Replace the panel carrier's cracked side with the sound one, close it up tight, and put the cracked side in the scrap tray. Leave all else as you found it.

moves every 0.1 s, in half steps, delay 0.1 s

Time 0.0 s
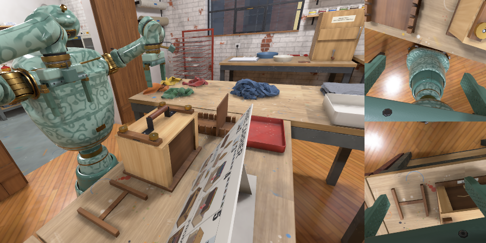C528 R411551374501600500539500592110e363518322 L467554442499600500460500408110e461507513

hold
R499496501 L499496501
R499486501e494482503 L499486501e493478501
R499474501e490466504 L499474501e487458502
R496464501e487456504 L496462501e483446500
R496456501e487450507 L496454501e483444500
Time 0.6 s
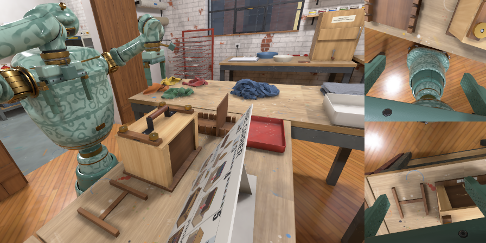C528 R411548374501600500539500592110e362514322 L467551442499600500460500408110e459503513

R499446501e489446509 L497446500499500499500e482442499
R500450500e490450507 L500450500e484448499
R497460500e492458506 L499460501e490456499
R499460501e492456506 L500460500e490454499
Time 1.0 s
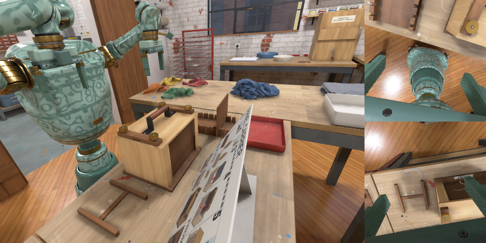C528 R410538374501600500539500592110e360503324 L466541442500600500461500408110e455491513

R500456500e492452506 L500456500e489452497
R500458500e492454506 L499458501e490456499
R500462500e493458504 L499462501e491460497
R500462500e494460503 L500462500e493460496
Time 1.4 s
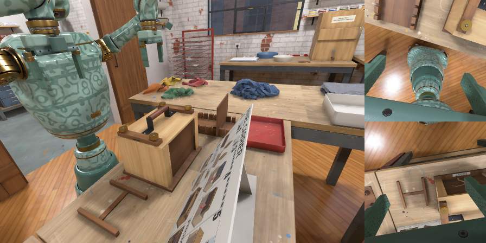C528 R410529374501600500539500592110e359493325 L466532442500600500461500408110e453481513

R500460500e494458503 L500458500e491456497
R499460501e494456503 L500460500e493458499
R499460501e493456504 L499460501e494458497
R500458500e493456504 L499460501e494456497
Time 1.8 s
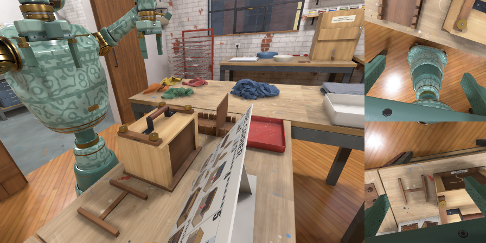C528 R410521374501600500539500592110e358485326 L466524442500600500461500408110e452472512

R500456500e494454503 L500458500e493454496
R500456500e494452503 L500456500e493454496
R500458500e494454503 L500458500e494456497
R500458500e494454503 L500458500e494456497
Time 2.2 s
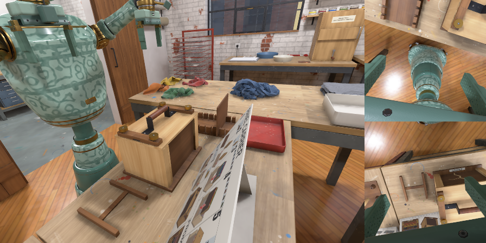C528 R411512374501600500539500592110e356475327 L466515442500600500461500408110e450463512

R499460501e494456503 L500460500e496456496
R499464501e496458501 L500464500e497460497
R500476500e497466500 L499476501501500501500e499468499
R500488500e497480500 L499486501
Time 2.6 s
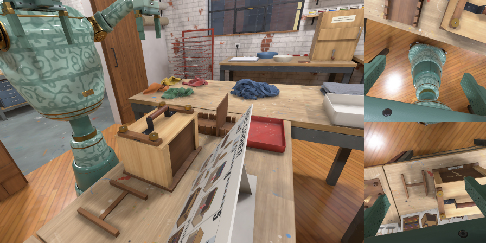C528 R411504374501600500539500592110e356465328 L467507442500600500461500408110e449454511

L500496500
hold
hold
hold
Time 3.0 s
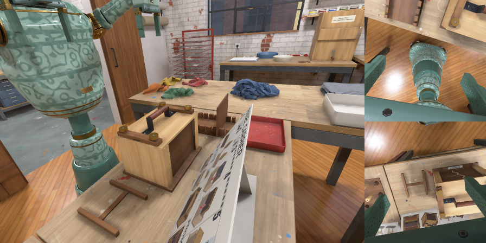C528 R411503374501600500539500592110e355463328 L467506442499600501461500408110e449452511

hold
B501502497
B504506491
R501498501 B509512481
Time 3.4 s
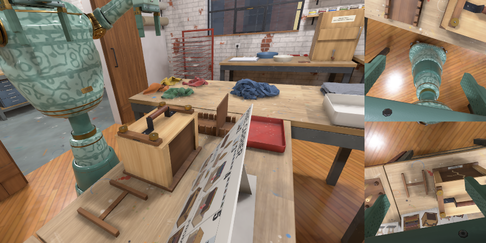C528 R410503373501600500540500592110e355463328 L467505441499600501460500408110e449452511

B514518472
B518523464
B522528456
B524531450
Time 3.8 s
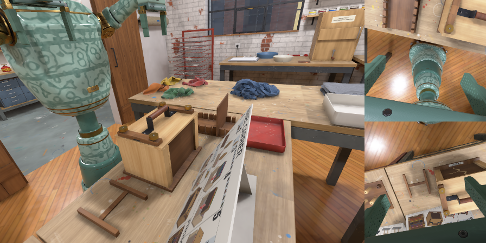C528 R412503373501600500548500588110e353463332 L474505436499600501452500412110e461452507

B527534445
B528535443
B530537440
B529537442
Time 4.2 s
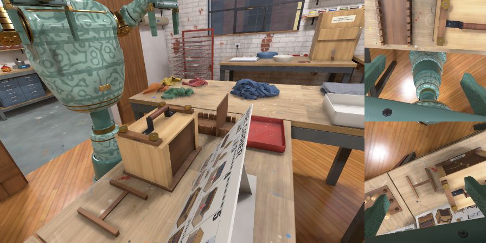C528 R414502373501600499561500579110e349463341 L485505424499600501438500421110e483452497

B528535444
B526533447
B523529453
B520526459
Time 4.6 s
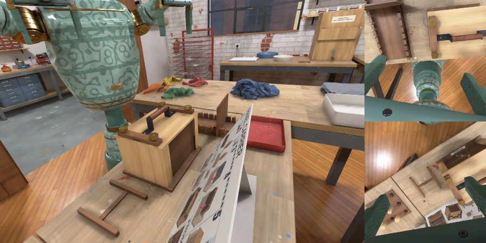C528 R417503372500600499573500568110e347463351 L495505411499600501427500432110e505452483

B516521467
B511515477
B506508487
hold
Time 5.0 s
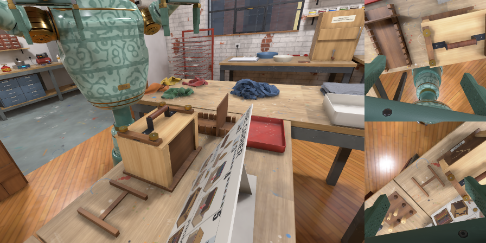C528 R418503371500600499579500561110e347463357 L500506403499600501421500439110e517452473

hold
hold
hold
hold
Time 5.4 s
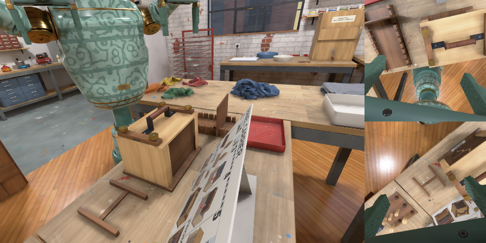C528 R417502371501600499579500561110e347463358 L499505403499600501421500439110e518452472

hold
hold
hold
hold
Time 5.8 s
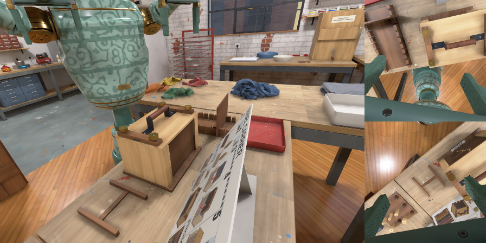C528 R417502371501600499579500561110e347463358 L499505403499600501421500439110e518452472

R503500503501502499500
R504502507504506499500
R509504511506508497500e501502499
R511506514510512496500
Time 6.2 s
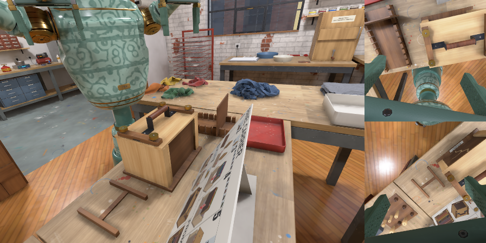C528 R418503372501600501581498559110e347463358 L499505403499600501421500439110e518452472

R514506520513516496500e499502499
R516508524517520494500e500500500
R520506528518522493500e500502500
R524506532523526494500e500506497
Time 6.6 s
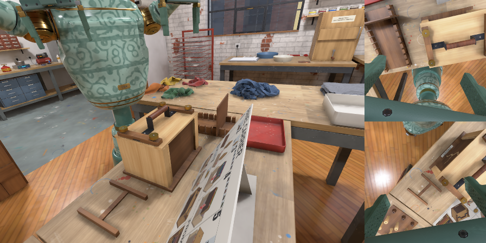C528 R421505376506599511587490548110e347463358 L499505403499600501421500439110e518452472

R527506535525532494500e503508497
R530504541531538494500e503508497
R534500545535540495500e501512496
R537494548541546498500e503508497
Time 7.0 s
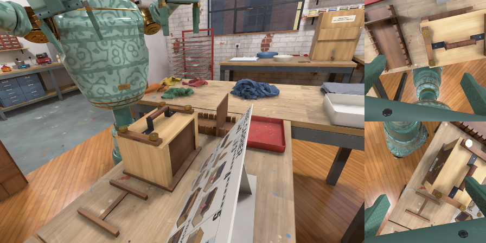C528 R428506384515595528595479522110e348465357 L499505403499600501421500439110e518452472

R542490549547550501500e503510497
R547484549552556504500e501512496
R550478546557560508500e501514496
R553470543564564512500e500510497
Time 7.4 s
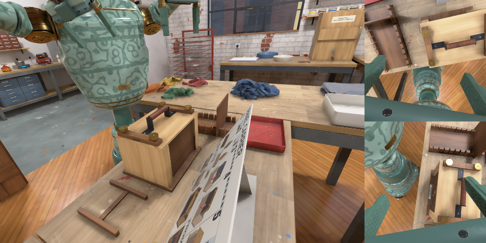C528 R437503394528582550596480478110e349467356 L499505403499600501421500439110e518452472

R557464536568566516500e501514496
R563458528574568522500e503518494
R565456516582570527500e504516496
R568454499588572533500e501516496
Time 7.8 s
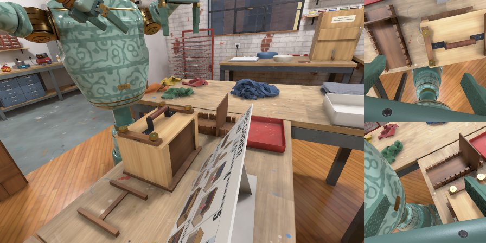C528 R449496401548556567574516434110e350469355 L499505403499600501421500439110e518452472

R568454482591572536500e501518496
R569458467598572540500e501520496
R567468451602570541500e501520496
R569478433607570543500e504518496
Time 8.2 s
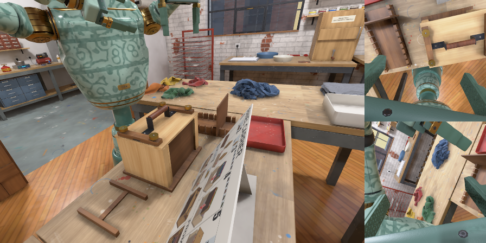C528 R464487396572526564525577441110e351472355 L499505403499600501421500439110e518452472

R570486411615574542500
R569496389616578538500
R565504371614580533500
R558514364604580526500
